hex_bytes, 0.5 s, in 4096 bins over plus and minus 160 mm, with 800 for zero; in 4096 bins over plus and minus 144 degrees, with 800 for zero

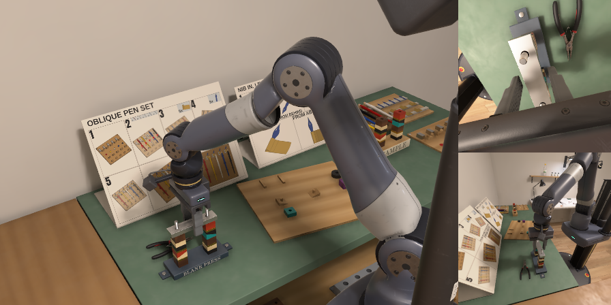R -119 759 926, 0 100 0, -52 0 85, 41. Base. Camera 876, -2 52 85, 100 4 0

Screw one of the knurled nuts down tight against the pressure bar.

7B97F66948008007FD9FD800800800
